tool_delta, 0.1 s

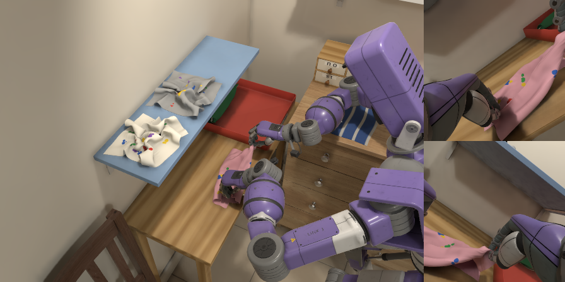R 112 1063 964, -42 88 21, -79 -47 40, 0, tips 15 44 122, 21 57 125, 4 54 124, -12 52 122. L 26 1127 800, -8 100 4, 89 9 -46, 0, tips 16 -46 122, 21 -57 125, 4 -53 123, -12 -52 121. Base. Camera 1168, -3 73 68, 100 4 0

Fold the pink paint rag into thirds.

R500500500t502515494i499488496m501497499r500500500 L499500491505500500500t502486494i500514495m500502499r500500500 B500500500
